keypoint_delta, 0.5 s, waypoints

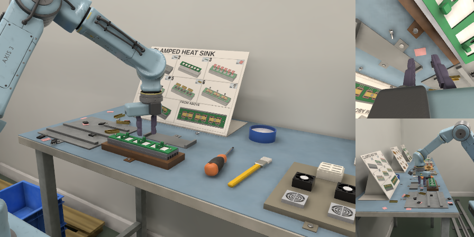R -75 300 888, 0 100 0, -92 0 -39, 32. Base. Camera 335, 0 28 96, 100 -2 0

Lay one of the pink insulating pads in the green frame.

R502529497 B500500500
